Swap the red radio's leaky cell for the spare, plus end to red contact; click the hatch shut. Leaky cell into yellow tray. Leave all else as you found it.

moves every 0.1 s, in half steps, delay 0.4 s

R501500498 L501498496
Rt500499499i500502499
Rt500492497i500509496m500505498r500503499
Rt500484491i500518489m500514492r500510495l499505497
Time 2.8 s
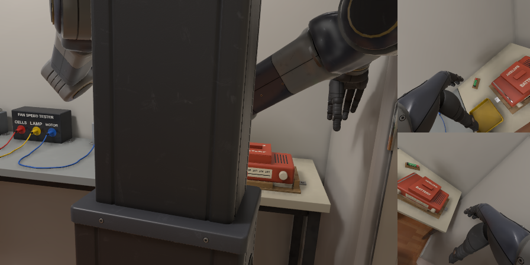C515 R578544453500600500526500596096t515488623i521606624m504606625r487607622l472604602e512532410 L494531506500600500474500404096t515512623i521394624m504394625r487393622l472396602e428526455

Rt500480487i500521486m500520486r500518489l499510493
R501498496t498483487i500517486m500519485r500518487l498517485
Rt500491491r500511490l499513488
Rt500496495r500508492
Rl500505495
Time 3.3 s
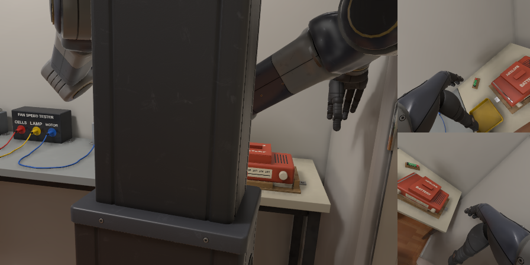C515 R578545453500600500526500596096t515481620i521613621m504611623r487610620l472605602e512532410 L494531505500600500474500404096t515512623i521394624m504394625r487393622l472396602e428526455

Rl499504495
Rl499504495 Lm500502500
Li498500500m500519499r500511501l500502501
Li496500500m500544485r500542494l502524507
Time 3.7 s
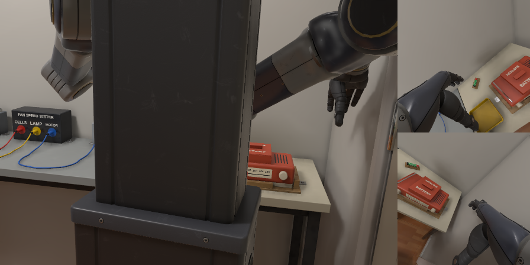C515 R578544453500600499526500596096t515464607i521629608m504630608r487627607l470620589e512532410 L494531505500600500474500404096t515512623i521394624m504394625r487393622l472396602e428526455

Li495500500m501556462r502564467l506554496
Lm502542456r503552448l507562468
Li498500500m502519468r502525453l504539454
Ll501512464
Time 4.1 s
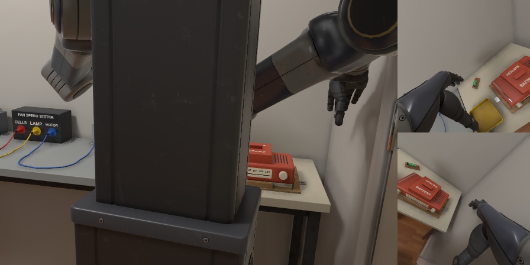C515 R578544453500600500526500596096t515464606i521630607m504630608r487631604l469624584e512532410 L494531505500600500474500404096t515512623i521394624m504399625r488395622l472396602e428526455

Lm501502493l500500485
Rt500500501i500498502m500499501r500499501 Lt500499500i500501500m500500495r500499497l501500494
Rt500507507i500490508m500491508r500491508l502493508 L503506492504496499500t500491501i500509501
Rt500509508i500496503m500497503r500494506l502495506 L503516484508490496500t500488501i500511501
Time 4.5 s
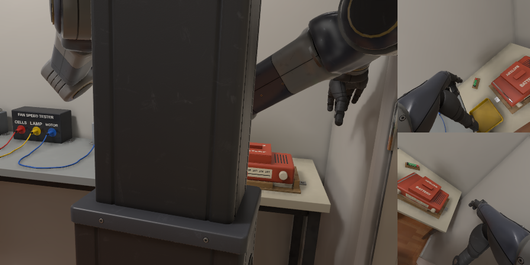C515 R578544453500600500526500596096t515464606i521630607m504630608r487631604l469625584e512532410 L494531505500600500474500404071t515512623i516396624m506456582r490460575l478462577e428526455

Rt500512508i500493504m500496502r500494505l502495506e495490502 L503514484508490496500t500485501i500515501
Rt500499499i500496503m500496503r500497502e485476505 L501504492504494499500t500487500i500514500
Rt500499499r500495504l501496504e480466508 L501500496t499487500i499513500
R497502501500498500500t500498499i500497503m500496504r500496503e480466503 L502504494502498501500t499486500i499512500
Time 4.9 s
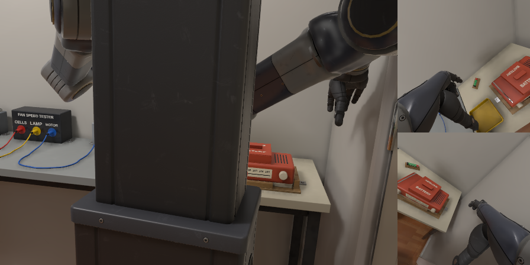C515 R578544453500600499526500596096t515465608i521627610m504629610r487629606l470624585e512532410 L494532505500600501475501403068t515510624i516398625m506456575r490460567l479461561e428527455

R483506511500492500500t500502502m500496503e481482493 L502520482510486497500t500487500i500512500
R465510522500488500500t500503502 L505536468517476493500t500489500i500512500
R446516534500480500500t500503502 L508542460520472492500t500491500i500512500
R434520543502476501500t501517507i500490505m500494502 L508542460522470493500t500492500i500512500
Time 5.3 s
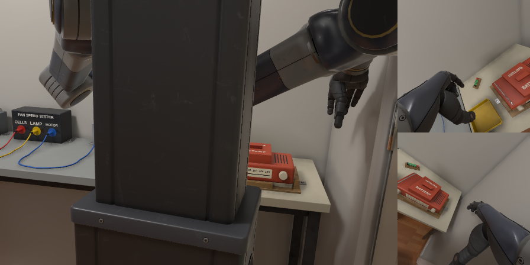C515 R578544453500600500527500596096t515471613i521620615m504622615r487622612l472618591e509527411 L494534504502600505480505402041t515493624i515416625m506456574r490459566l479461560e428529453

R428524549502474501500t500501501i500499500m501500500e483508469 L507544462522470493500t501491500i500505500
R427524551500472500500t500498499i500501499m500501499e484506473 L507544462522470493500t500491500i500505500
R425524550500472500500m500503499e492504480 L507542462522470493500t501494498i501508498r500500499l500500499
R425524550502472501500e495504485 L507542462521472495500t503477491i505527489m500500497r500500497l500500498e513534462
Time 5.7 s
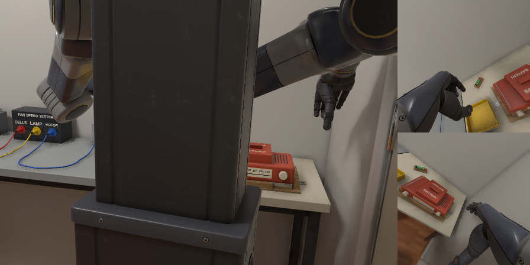C515 R569547460500600499514501599096t515475616i521618617m504618618r487619614l472616594e504527405 L495542498505598518498518402018t514477624i515432625m506456574r490459566l479461560e429541444

R425524550502472501500i500501500e496504492 L507544462521472495500t501495499i501506499m500500499r500501500l500500499e516530465
R425522550502472501500e501502498 L508544465522470493500t502480492i503516492m500500498r500500499l500499498
R428524549502472501500e503500503 L508542467520470492500t499506503i498489504m500500502r500500502l500500501e529536453
R428524549502472501500e503498510 L508538467519474494500t499506502i498494502m500500501r500500501e532538446
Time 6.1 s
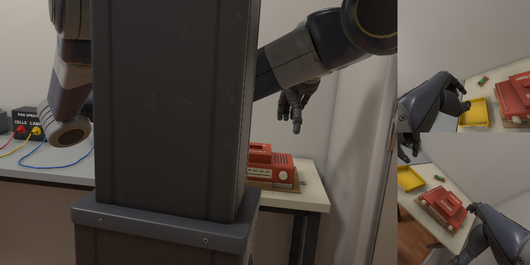C515 R554552470500600499496501600096t515476616i521617617m504618618r487619614l472616594e502528401 L496551491505594533519531407006t515469624i515439625m506456574r490459566l479461560e431548436

R431522546502474501500e505496515 L505528474514482496500t499507503i497491503m500500502e524526462
R437518541502478501500e505492517 L504518482510488497500e516514480
R453514532502484501500e499482515 Le510508484
R470508519502488501500e493476513 L501504496502496501500
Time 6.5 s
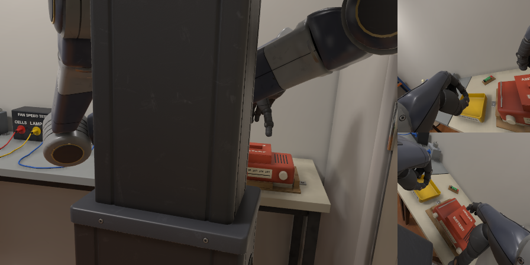C515 R537558482500600499474501597096t515475616i521618617m504619618r487619614l472616594e502528400 L497560484501588548541543420000t516460622i519449622m506456573r490460565l478461558e436556427

R487502508e495482509
L501500496500500500500
hold
hold
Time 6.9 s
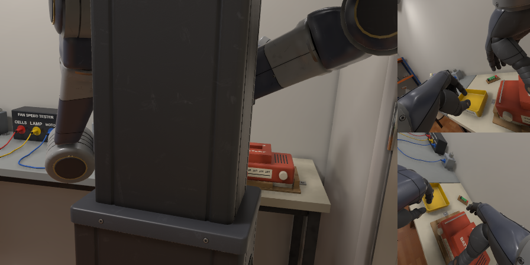C515 R524563491500600500458500591096t515475616i521618617m504619618r487619614l472616594e502526403 L498565480498584554550548428003t515467624i516440625m506456574r490460566l478461560e439560421

hold
L501498498
R501498496 L501498496
R502498494
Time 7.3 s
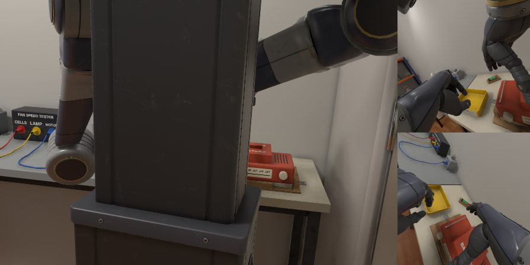C515 R522563493500600500456500590096t515475616i521618617m504619618r487619614l472616594e501523404 L498565480497584555550549428003t515467625i516440625m506456574r490460566l478461560e440560420

L501498496
hold
hold
hold
Re496484505
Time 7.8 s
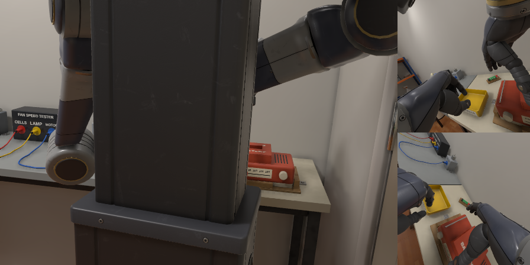C515 R522563492500600500456500590096t515475616i521618617m504619618r487619614l472616594e501524404 L498565480497584555550548428003t515467625i516440625m506456574r490460566l478461560e440560420

Re492476506
hold
hold
hold
B500502497
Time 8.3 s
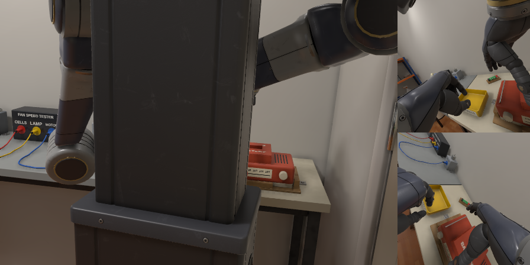C515 R522563492500600500456500590096t515475616i521618617m504619618r487619614l472616594e500521404 L498565480497584555550548428003t515467625i516440625m506456574r490460566l478461560e440560420

B501510488
B502520475
B504531462
B505540452
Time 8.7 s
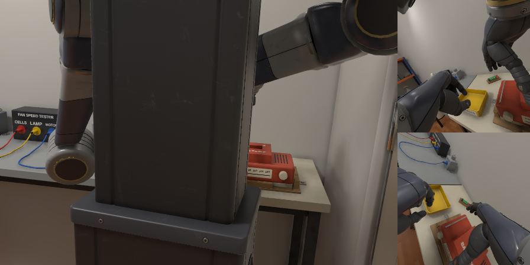C515 R522563492500600500456500590096t515475616i521618617m504619618r487619614l472616594e500521404 L498565480497584555550548428003t515467625i516440625m506456574r490460566l478461560e440560421

B507547443
B508552435
B509556430
B509558427
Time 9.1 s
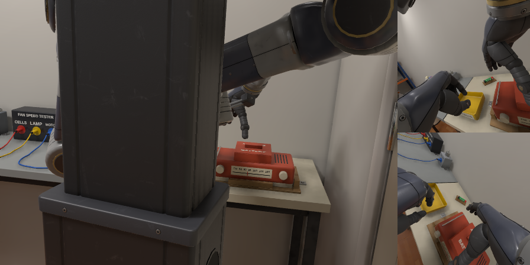C515 R525563494500600500466500594096t515475616i521618617m504619618r487619614l472616594e493521409 L500565485503584555542549423003t515467625i516440625m506456574r490460566l478461560e435560432

B509558427
B509556429
L501498496 B508553434
B507548441
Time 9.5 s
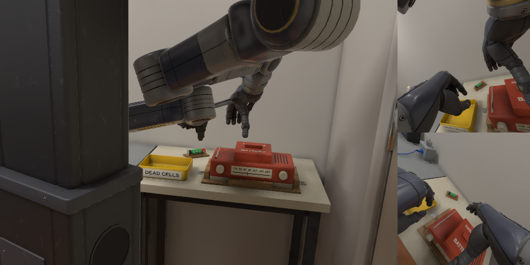C515 R530563498500600500487500599096t515475616i521618617m504619618r487619614l472616594e481521421 L503565494515584553525549416003t515467625i516440625m506456574r490460566l478461560e429560456

B506541450
B504532460
B502522471
B501512484
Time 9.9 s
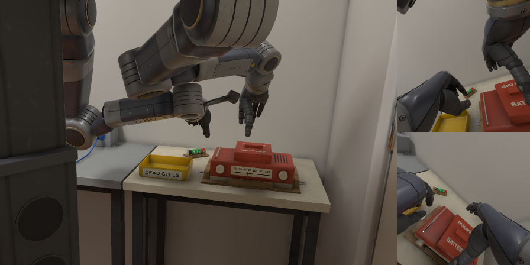C515 R535563500500600500505500600096t515475616i521618617m504619618r487619614l472616594e474521432 L508565501524584549509548413003t515467625i516440625m506456574r490460566l478461560e428560474

hold
hold
hold
hold
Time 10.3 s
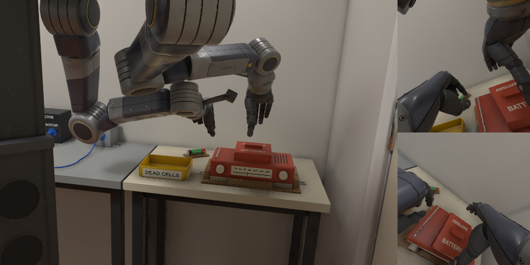C515 R539563501500600500517500599096t515475616i521618617m504619618r487619614l472616594e469521442 L512565505530584546499548412003t515467625i516440625m506456574r490460566l478461560e430560490

hold
hold
hold
hold
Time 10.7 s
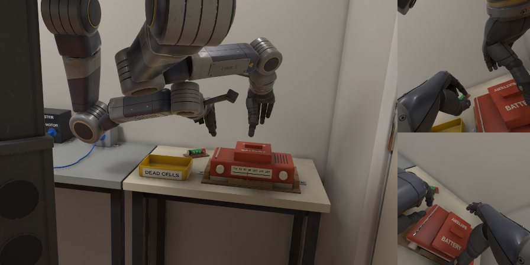C515 R539563500500600500517500599096t515475616i521618617m504619618r487619614l472616594e469521442 L512565504530584546499549413003t515467625i516440625m506456574r490460566l478461560e430560490

R501512498 L516512497e504508482
R500526500 L531526496e511514468
R500534500 L542536496e523508478
R503534499 L547540498
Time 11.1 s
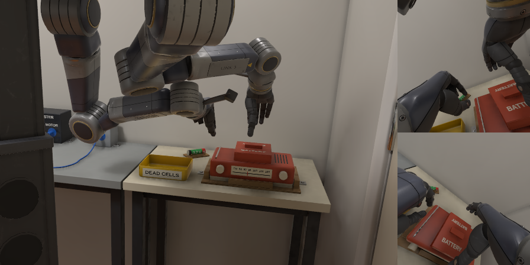C515 R539563501500600500516500599096t515475616i521618617m504619618r487619614l472616594e469521442 L512565505530584546499548413003t515467625i516440625m506456574r490460566l478461560e430560490

R501532498 L539536499501502498500
R501528498 L522530497
R499524497 L510528497
R497522497 L503528497
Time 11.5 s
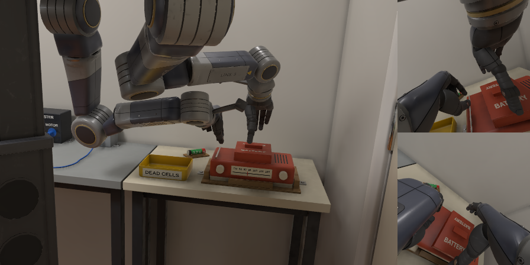C515 R539570501500600500516500599096t515475616i521618617m504619618r487619614l472616594e470524441 L521573505529584546499548413003t515467625i516440625m506456574r490460566l478461560e435562486

R499522496 L501528498
R499520496 L501530498t499504501
R502512501 L499526502t498510502
R501504503 Lt497515504
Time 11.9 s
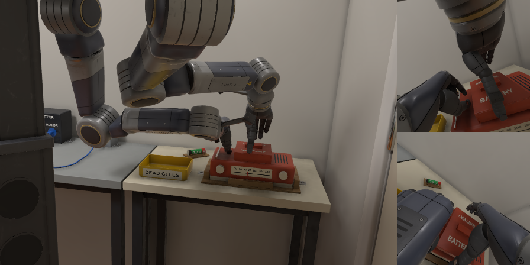C515 R539576501500600500517500599096t515475616i521618617m504619618r487619614l472616594e470527439 L524579504531583546499549413000t516463624i516440625m506456574r490460566l478461560e436562485

Lt496520506
Lt495523507
Lt494526507
Lt494529507
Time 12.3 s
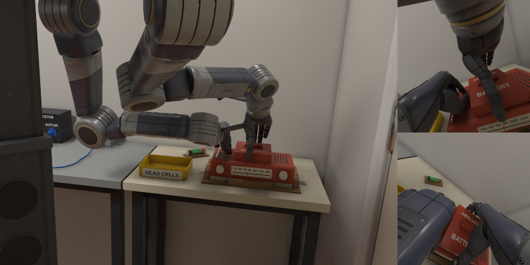C515 R539579501500600500517500599096t515475616i521618617m504619618r487619614l472616594e470528438 L524581504532583546499549413000t518453619i516440625m506456574r490460566l478461560e435562484

R500500500 Lt493531506
R499500502 Lt492534506
Lt492536506
L499518497t492537505
Lt491538505
Lt491539504
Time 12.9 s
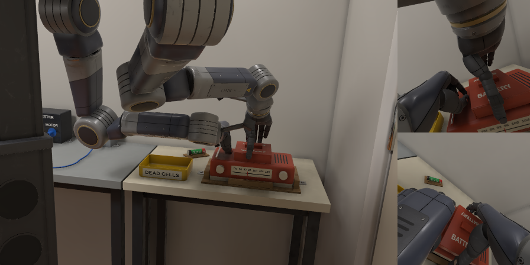C515 R539579501500600500516500599096t515475616i521618617m504619618r487619614l472616594e471528438 L524581504532582547499550413000t518455621i516440625m506456574r490460566l478461560e435562484

R501500498t500505503i500494504m500495504r500495503l500495504 Lt491540504
Lt491541504
R501502498i500494504m500495504r500495503l500495504 L498524495t490542503
Rt500502501i500498500m500494503r500496503l500495503 Lt490542503
Ri500499500m500494503r500496503l500495503 L498526493t490542503
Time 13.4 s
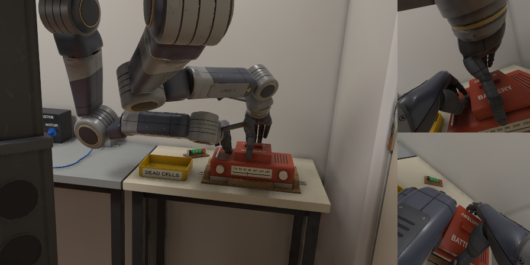C515 R539579501500600500516500599096t515475616i521618617m504619618r487619614l472616594e471528439 L524580505532582547499550413000t517457621i516440625m506456574r490460566l478461560e435562485

R501500498t500501501i500499500m500493503r500496503l500495503 Lt490542503
Rt500502501i500501500m500499500r500494503l500496503 L498528493
Rt500505503r500499500
Rt500506503r500500499
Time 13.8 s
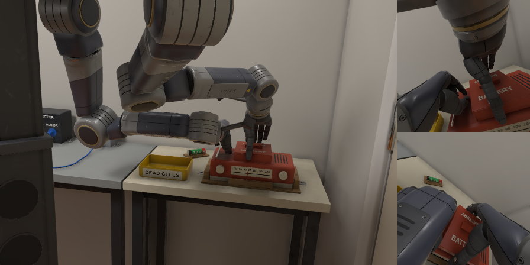C515 R539579501500600501516499599096t515480619i521614620m504613622r488614618l472609599e471528438 L524580505532582547499550413000t517459621i516440625m506456574r490460566l478461560e435562485

Ri500499500l500499501
Rt500508502i500494502m500496501r500498501l500501500 Lt489542503
Rt501525504i500485505m500490502r500496501
Rt501544502i499476506m500484502r500493502
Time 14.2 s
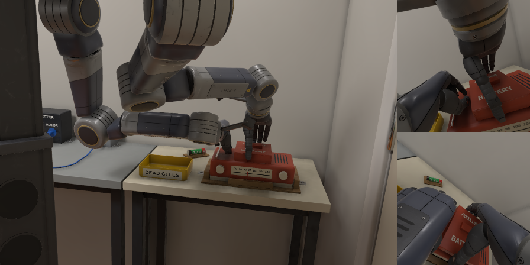C515 R539579502500600501516499599096t515483620i521615619m504612623r487611620l472604602e471528438 L524580505532582547500550413000t517458621i516440625m506456574r490460566l478461560e435562485

Rt502549500i499474506m500482502r500491503
Rt501547500i499474506m500482502
hold
Rr501490503
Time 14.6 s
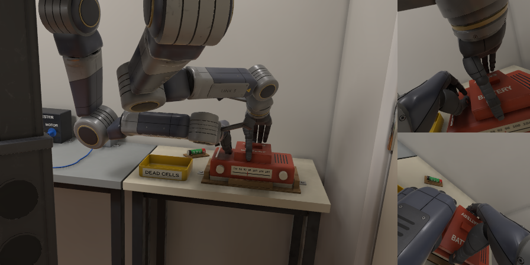C515 R539579501500600500516500599096t515488622i521612620m504612623r487612619l472603603e471528438 L525580505532582547500550413000t517458621i516440625m506456574r490460566l478461560e435562485

hold
R503502499
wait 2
R500498500
R500494500
R502488501e496488505
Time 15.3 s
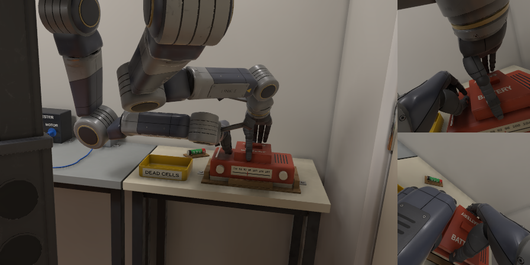C515 R539579501500600500516500599096t516489623i521612620m504612623r488612619l472603603e471528439 L525580505532582547500550413000t517458621i516440625m506456574r490460566l478461560e435562485

R502480501t499546500m500481502r500489503 Lt489542504
R500470500
R501468498
R502464501 L498518495
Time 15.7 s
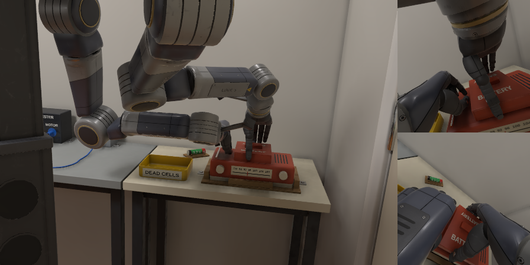C515 R539578501500600499516501599096t516489623i521613620m504612623r488612619l472603603e471527439 L525580505532582547499550413000t517458621i516440625m506456574r490460566l478461560e435562485

R511454506 L498510495
R537452515502500501500 L498500493e506498508
R563454526504500499500t497545500i500473506m501481502r501489503e558466535 L497494490
R579462534504500499500e577464535 L499500491
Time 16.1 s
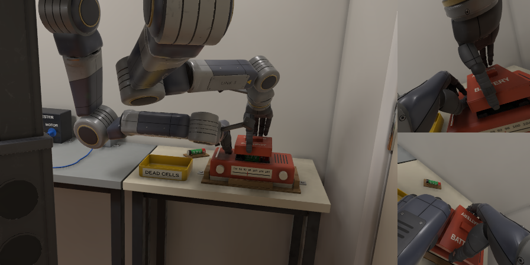C515 R539573501500600500516500599096t516489623i521613620m503612623r487612619l472603603e470525440 L525580505532582547500550414000t517458622i516440625m506456574r490460566l478461560e435562485

R586468539504500499500e587466529 L498506493497500503500t494528499
R589472538507500498500e592466522 L491498495494502506500t495524499
R589472538507500498500 L488486498488504511500t497520499
R582470537507500498500t496545500m501480502 L492476499482504515500t498512500
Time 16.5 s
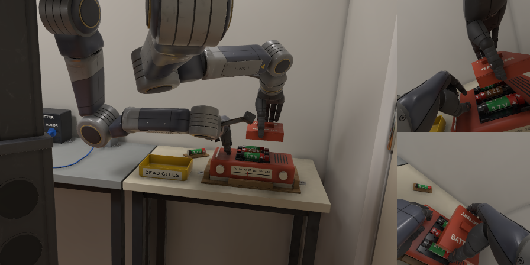C515 R549563506500600502516498599096t516489623i521613620m503612623r487612619l472603603e477520445 L524577505532583547499549413010t512473626i516440625m506456574r490460566l478461560e436562486

R575472535507500498500 L499466502477504517500t500501500
R559480525 L506470500474504519500t505480500
R539486516504502499500 L513480498474504519500t506475499
R518492509 L520486498474504519500t505479499
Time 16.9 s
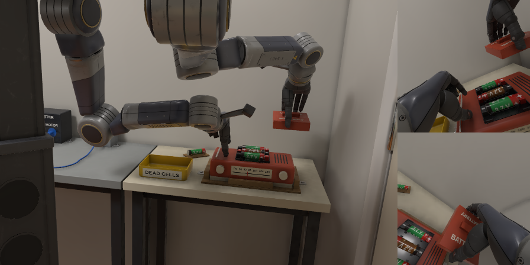C515 R571556516501600506516494599096t515489623i521613620m504612623r487612619l472603603e502510450 L523574505526589538494541409031t508494625i516440625m506456574r490460566l478461560e437561487

L524490498474504519500t503489499
L527492497477502517500
L526494499478502515500
L522496499483502511500t500499500
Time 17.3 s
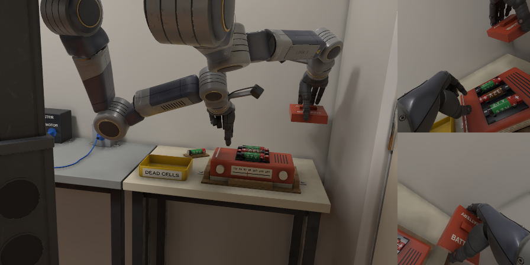C515 R581553521501600508517492598096t515489623i521613620m504612623r487612619l472603603e513507449 L525570505515596521488523404011t513475625i516440625m506456574r490460566l478461560e444558492

L513498498489502507500
L505498498494500504500
Rt497544500r501488503 L501498498
hold
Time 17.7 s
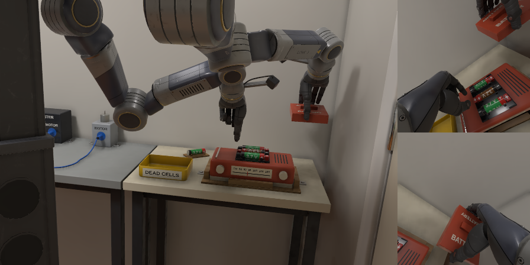C515 R581553521501600509517491598096t514489623i521613620m504612623r487612619l472603603e514507449 L531568504502600503484503401005t515468625i516440625m506456574r490460566l478461560e457551496

hold
hold
hold
hold
R497498497
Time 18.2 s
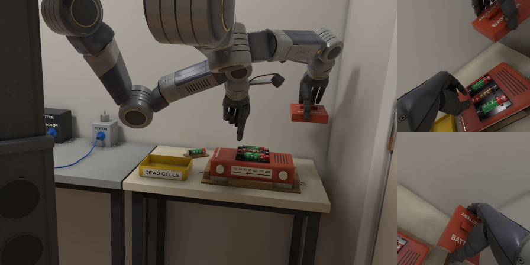C515 R581553521501600509517491598096t514489623i521613620m504612623r487612619l472603603e514507449 L532568503500600500484500401004t515467625i516440625m506456574r490460566l478461560e459550496

hold
R497498497
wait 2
L521508495t500502500i499497500
Rt496543500i500474506m502480502r501487504 L541516491
L544520490
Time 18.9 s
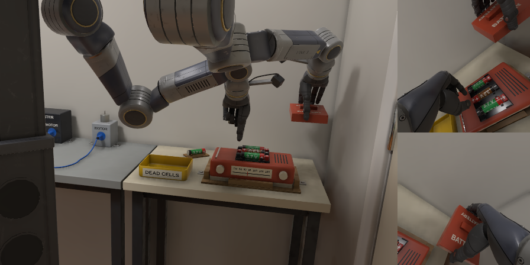C515 R580553521501600509517491598096t514489623i521613620m504612623r487612619l472603603e514507449 L532568503500600500484500401004t515467625i516440625m506456574r490460566l478461560e459550496

L537524492501502498500e522488499
L521528495
Rt498542500r500485504 L508528496
L499528497
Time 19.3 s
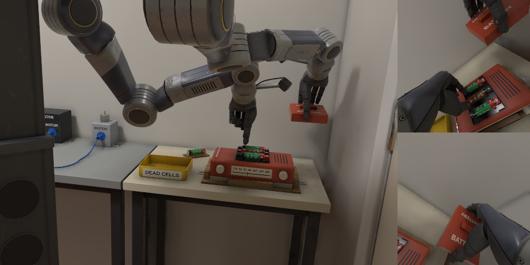C515 R580553521501600509517491598096t514489623i521613620m505612623r488612619l472603603e514507449 L539571502500600500484500401007t515469625i515438625m506456575r490460566l478461560e464548495

L499526497
L499518497t500501500
hold
Li500498500
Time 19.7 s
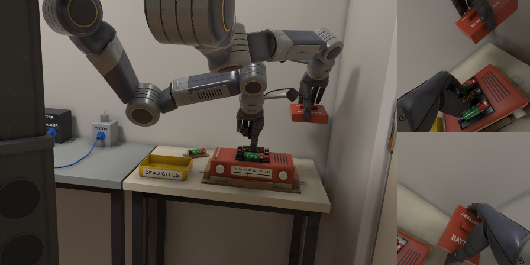C515 R580553521501600509517491598096t514489623i522613620m505612623r488612619l472603603e514507449 L542577502500600500483500402007t515469625i515438625m506456575r490460566l478461560e464548495

R501500498t499542500m500479502 L498508499499500502500t501503500
hold
Lt501496499i500502500
Lt502484495i502513496m500500497r500499498l501499498
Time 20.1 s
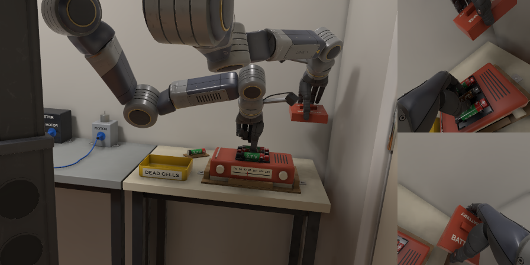C515 R580552521501600509517491598096t514489623i521613620m505612623r488612619l472603603e514507449 L542579502501600500483501401005t514468624i515438625m506456575r490460566l478461560e463549494

L499510497t503473490i504523490r500500497
Lt504470487i505527487m500500497l501499497
Lm500500497r500500497
Lt504471488m500500497r500500497l501500498
Lm500500497l500500498
